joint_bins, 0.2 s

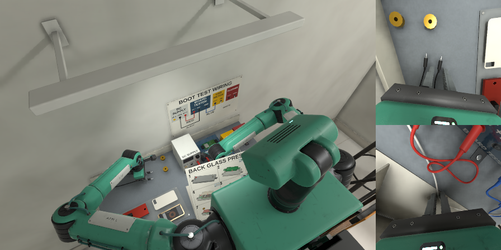R joints 72 24 -107 112 -107 81 51, 391 -66 17, -14 -12 -98, 66 -75 0, 12. L joints 79 54 -107 96 -94 62 -63, 566 314 37, -2 -11 -99, -96 28 -1, 23. Torso joints 694. Base. Camera -43 288 1108, 59 -24 -77, -43 -90 -5

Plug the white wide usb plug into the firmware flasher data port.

128 128 128 128 128 128 128 1 128 128 128 128 128 128 128 54 128 128 128 128
